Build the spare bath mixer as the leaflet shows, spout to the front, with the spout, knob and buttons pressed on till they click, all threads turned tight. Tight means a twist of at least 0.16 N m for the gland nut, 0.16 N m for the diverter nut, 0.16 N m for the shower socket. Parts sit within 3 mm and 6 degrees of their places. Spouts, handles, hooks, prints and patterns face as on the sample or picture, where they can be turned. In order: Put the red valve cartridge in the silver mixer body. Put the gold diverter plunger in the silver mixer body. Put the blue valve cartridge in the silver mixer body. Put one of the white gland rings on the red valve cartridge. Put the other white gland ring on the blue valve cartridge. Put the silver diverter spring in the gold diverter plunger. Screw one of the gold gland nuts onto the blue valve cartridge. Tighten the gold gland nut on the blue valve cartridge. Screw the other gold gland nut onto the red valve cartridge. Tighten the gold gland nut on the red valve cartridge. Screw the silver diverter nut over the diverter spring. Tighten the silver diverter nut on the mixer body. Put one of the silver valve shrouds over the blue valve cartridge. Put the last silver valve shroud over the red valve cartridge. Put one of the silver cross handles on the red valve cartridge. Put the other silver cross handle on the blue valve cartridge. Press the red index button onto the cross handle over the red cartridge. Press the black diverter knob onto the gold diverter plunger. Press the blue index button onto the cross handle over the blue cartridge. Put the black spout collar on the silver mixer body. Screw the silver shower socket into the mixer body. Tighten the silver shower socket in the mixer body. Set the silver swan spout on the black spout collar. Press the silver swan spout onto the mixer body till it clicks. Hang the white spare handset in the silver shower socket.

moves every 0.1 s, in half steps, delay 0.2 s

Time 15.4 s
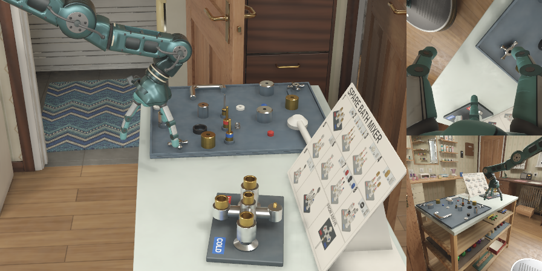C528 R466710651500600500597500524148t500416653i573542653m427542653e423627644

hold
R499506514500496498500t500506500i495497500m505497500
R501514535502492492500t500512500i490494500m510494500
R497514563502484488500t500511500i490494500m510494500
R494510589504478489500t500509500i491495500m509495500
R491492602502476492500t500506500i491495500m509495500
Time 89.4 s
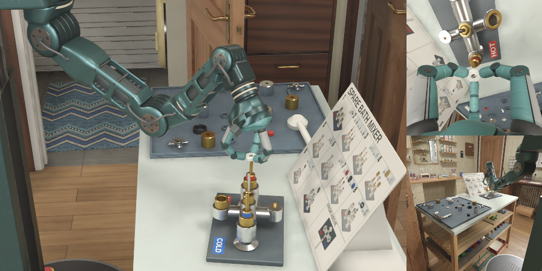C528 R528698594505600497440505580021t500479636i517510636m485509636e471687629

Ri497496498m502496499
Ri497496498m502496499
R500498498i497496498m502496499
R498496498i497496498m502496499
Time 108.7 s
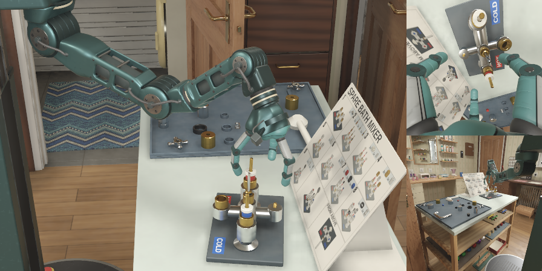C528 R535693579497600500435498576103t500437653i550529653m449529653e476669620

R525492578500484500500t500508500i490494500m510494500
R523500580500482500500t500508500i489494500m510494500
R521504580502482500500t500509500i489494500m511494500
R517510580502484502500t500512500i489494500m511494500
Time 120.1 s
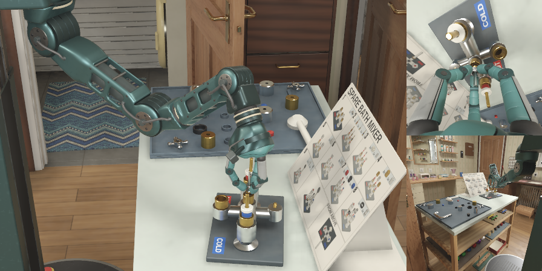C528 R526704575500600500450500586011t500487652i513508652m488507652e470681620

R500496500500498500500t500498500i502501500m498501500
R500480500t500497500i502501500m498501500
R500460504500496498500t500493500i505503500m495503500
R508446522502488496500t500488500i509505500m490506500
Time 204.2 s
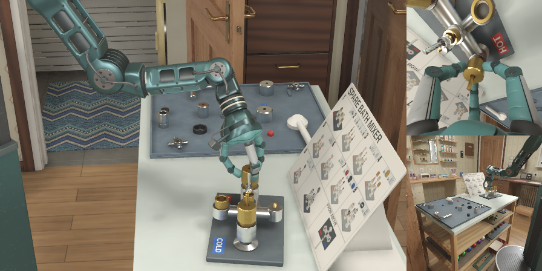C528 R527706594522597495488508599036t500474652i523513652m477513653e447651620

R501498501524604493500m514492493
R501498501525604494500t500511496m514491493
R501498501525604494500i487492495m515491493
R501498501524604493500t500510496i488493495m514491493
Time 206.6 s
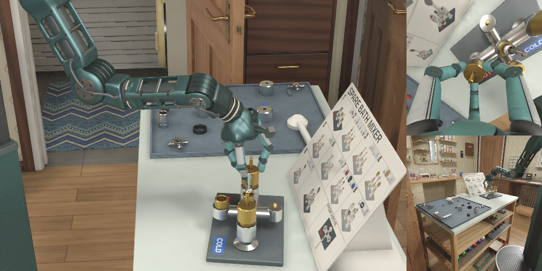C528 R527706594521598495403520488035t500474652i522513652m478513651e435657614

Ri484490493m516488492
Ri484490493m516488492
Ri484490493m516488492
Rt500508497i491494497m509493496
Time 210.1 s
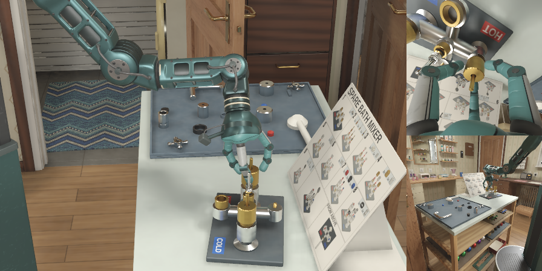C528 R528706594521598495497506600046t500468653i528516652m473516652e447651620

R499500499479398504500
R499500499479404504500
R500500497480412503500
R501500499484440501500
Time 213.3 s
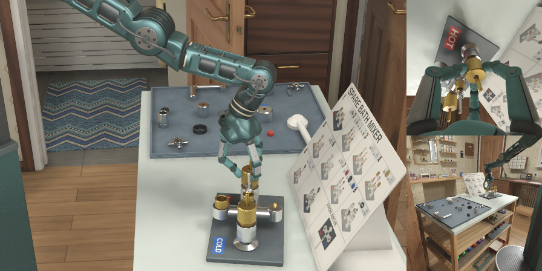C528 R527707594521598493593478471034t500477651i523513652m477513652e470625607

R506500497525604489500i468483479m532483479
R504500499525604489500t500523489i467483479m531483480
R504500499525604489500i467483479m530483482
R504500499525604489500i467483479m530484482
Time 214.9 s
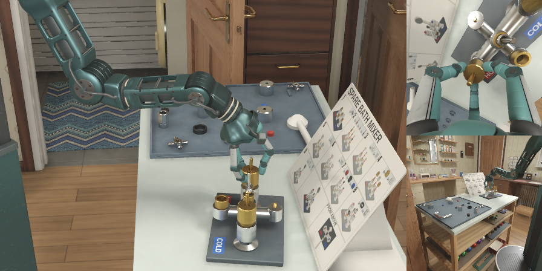C528 R528707594521598496402521502035t500475652i523514652m478513651e434657615

Rm531484482
Rt500518491i474485486m524487487
R497500497500504500500t500506498i491495497m509495497
R497500497500506500500t500499500i500500501m500500501
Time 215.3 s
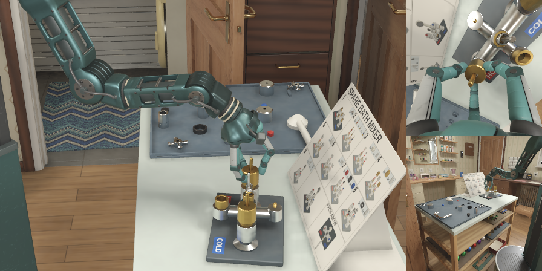C528 R528707594522597495403522504035t500476652i524514652m478513651e434657615

R497500497501504499500t500499500i501500500m499500500
Rt500499500i501501500m499500500
R497500500t500499499i502501499m499500499
R497496500t500497499i503502499m498501499
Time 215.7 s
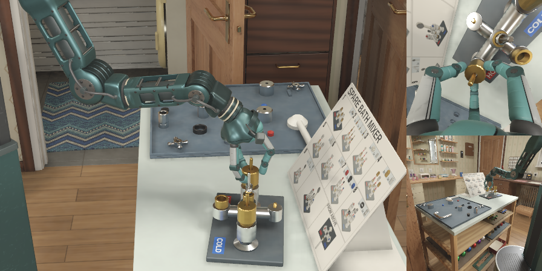C528 R528706594522597495403523506040t500473653i526515652m475514652e434657615

R499478501i502501500
R499458501499498501500i499500500
R496444507499492501500t500498500
R492442517499486504500t500498501i499500501m499500501
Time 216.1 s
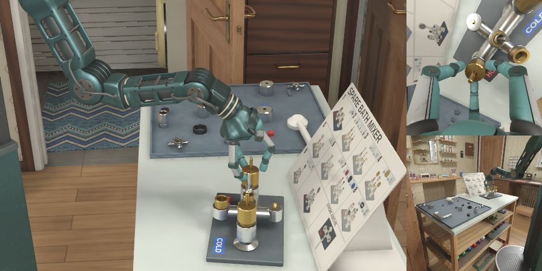C528 R528702594522597495403522505045t500471652i528516652m474515651e434657615

R482456541497480506500t500498501
R473472569497476506500m499501501
R469492593497476506500
R472504605499476507500
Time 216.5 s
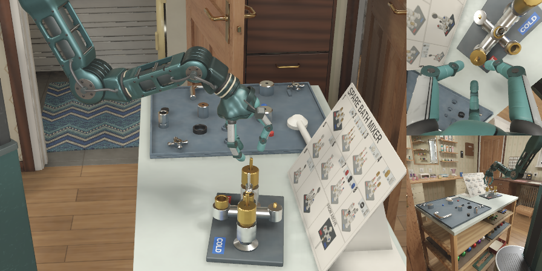C528 R524692603520598496402519491047t500468652i528516653m473516652e433658617

R475512610500476506500
R479516609500478506500
R478520608500478506500
R478520608500478506500
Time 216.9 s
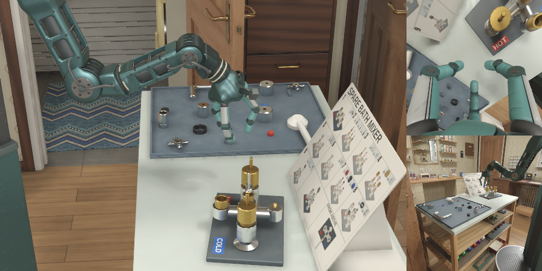C528 R519694623517599497404516476047t500468653i527516653m472516652e430660622

R479520609501478504500
R479518609501480504500
R479520609500480506500
R479520609500478506500i501500500
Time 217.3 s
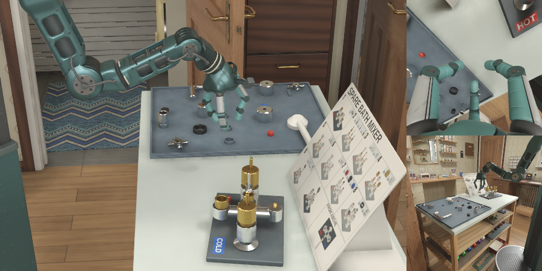C528 R514698646513599499409512461047t500468653i527516653m472516652e427660628

R481520608501478504500
R481520608501478504500
R479520606500480506500
R478520608500480506500
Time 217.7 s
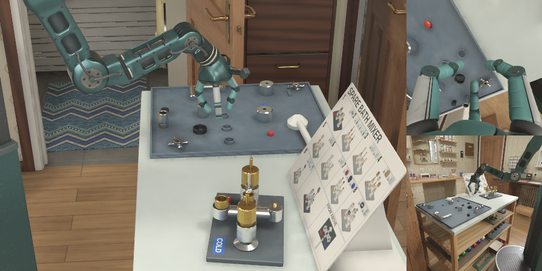C528 R509703673509600500417508445047t500468653i528516653m472516652e429659637

R479520609501478504500
R479520609500478506500
R481522608500478506500
R481522605500478506500
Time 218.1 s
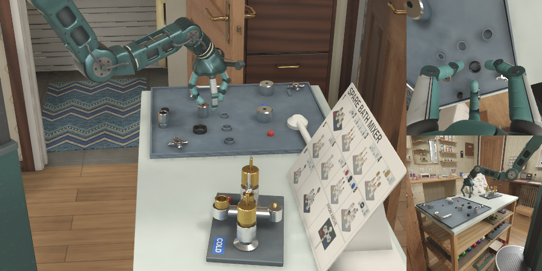C528 R505707693506600501425505434047t500468653i528516653m472516652e432656644

R482522589500478506500
R486522568499478504500
R492524537500484503500
R499524513501490501500
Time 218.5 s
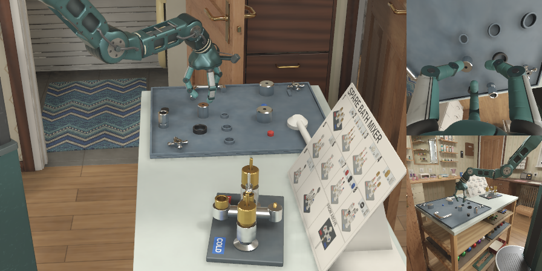C528 R500713716501600499438500421047t500468653i528516653m472516652e440647659

R500518500
R501508499
R500504500
hold
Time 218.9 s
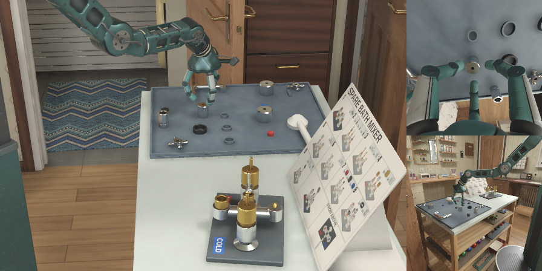C528 R500716717500600500442500419047t500468653i528516653m472516652e441645660

hold
hold
hold
hold
hold
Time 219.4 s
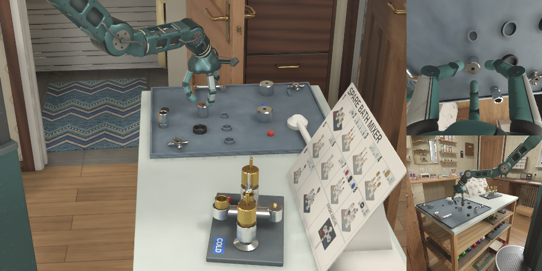C528 R500717717500600500442500419047t500468653i528516653m472516652e441645660

R501500499
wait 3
R496516504i499500500
R490534507
R492536506
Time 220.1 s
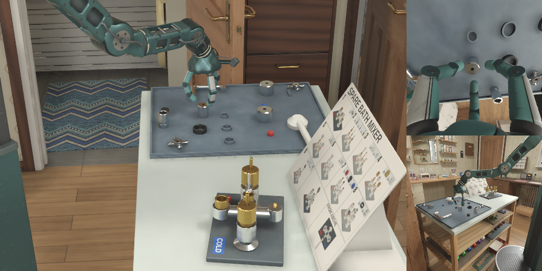C528 R500718717500600500442500419047t500468653i528516653m472516652e441645661

R497526503
R501514501
R500506500
hold
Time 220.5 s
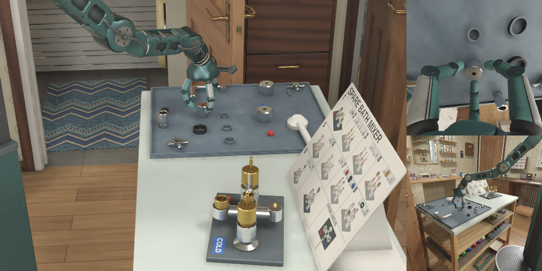C528 R499724718500600500442500419047t500468653i527516653m472516652e443643662

R499502499
hold
hold
Rt500503500i497498500m502499500
Rt500505500i495497500m504498500
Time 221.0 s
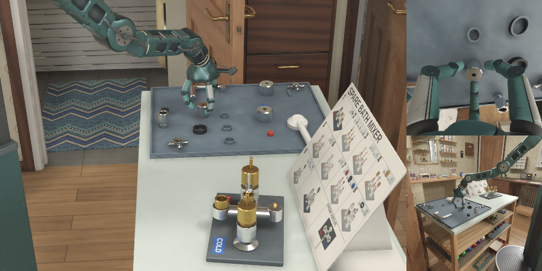C528 R499724718500600500442500419047t500468653i527516653m472516652e443643662

Rt500505500
Rt500505500i495497500m504498500
Rt500505500i495497500m504498500
Rt500505500i495497500m504498500
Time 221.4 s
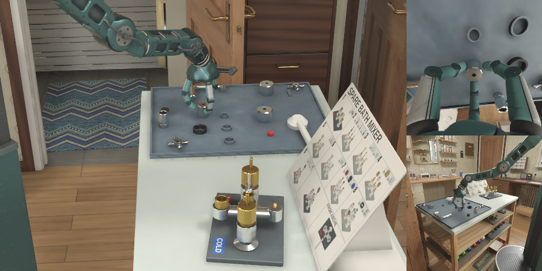C528 R499724718500600500442500419036t500474653i523513653m476514652e443643662

Rt500503500i495497500m504498500
Ri498499499m501499500
R500500500t500505498i493496497m505497498
Rt500509496i489493494m510494495
R500498500t500511495i486492493m513493494
R501488501
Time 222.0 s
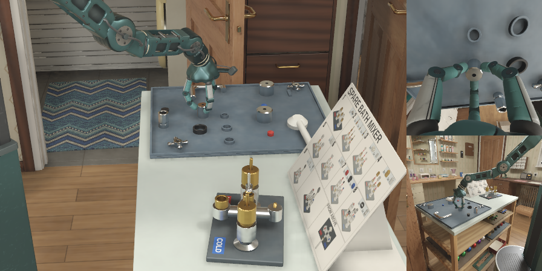C528 R499724718500600500442500419030t500477653i520511653m479512653e443643662

R501478499t500508497i489493495m510494496
R504472493500500503500t500507498i491495496m508495497
R511470483497498506500
R528472463496498507500t500507497
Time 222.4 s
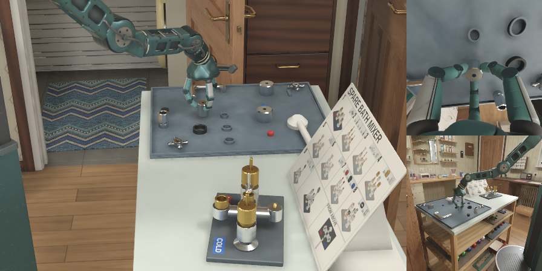C528 R499721718500600500442500419029t500478652i519511653m479512652e442645661

R544474442494498509500t500508497i489494495m509494496
R555476425494498509500t500509496i488493494m511494495
R556476415496498507500t500510495i487492493m512493494
R555478408497500506500
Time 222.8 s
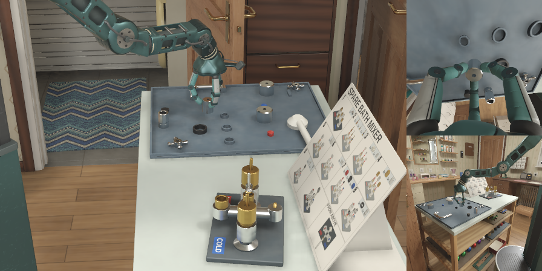C528 R506715709494600497443494418029t500477653i519511653m479512652e448643657

R553476409496500504500t500510496
R549476408496500504500i487493494
R546476405
R543476405499500501500
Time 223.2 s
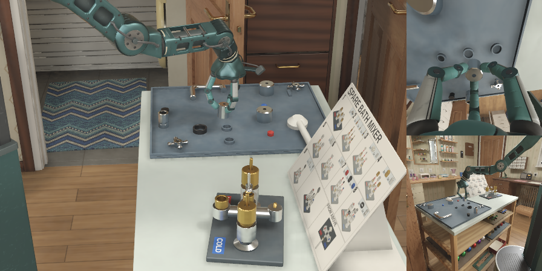C528 R518710689490599494444490418029t500478652i519511652m479512652e455640649

R543472402499500501500
R538472402
R533472401499500501500
R531472401
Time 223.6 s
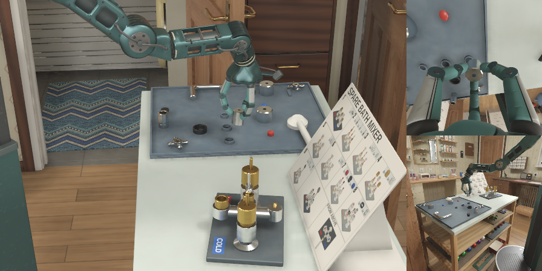C528 R527705668489599494444488418029t500477652i519511652m479512652e460638639

R526470399
R521470399500498500500
R519468398501498499500
R515468397
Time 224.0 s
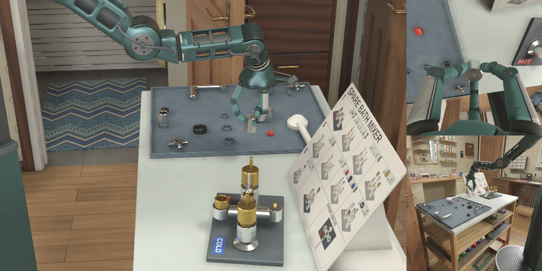C528 R533699646489599493444488418029t500477652i519511652m479512652e464636629

R511466398501498499500
R505466398501498496500
R501466397501498496500
R494468398501496499500
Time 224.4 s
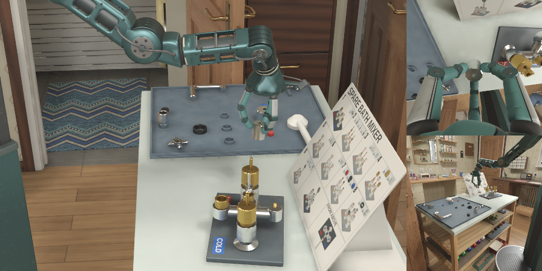C528 R536693627490599494445490417029t500477652i519511652m479512652e466634620

R490468397503496497500
R484474397501496496500
R477478398501496496500
R470482400503494497500
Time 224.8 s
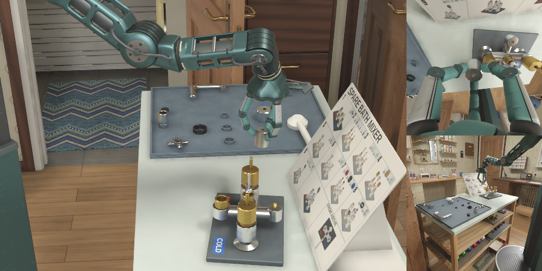C528 R535685602493600496447493415029t500477652i519511652m479512652e465631605

R464486405504494496500
R467492422503494494500
R474498444503494494500
R484506470503496497500
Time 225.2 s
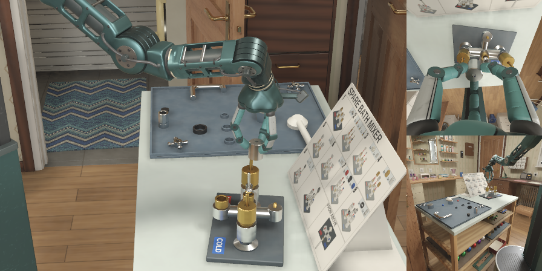C528 R528682581497600499450497413029t500477652i519511652m479512652e461631594

R493514490501496499500
R500514500
R501508501
hold
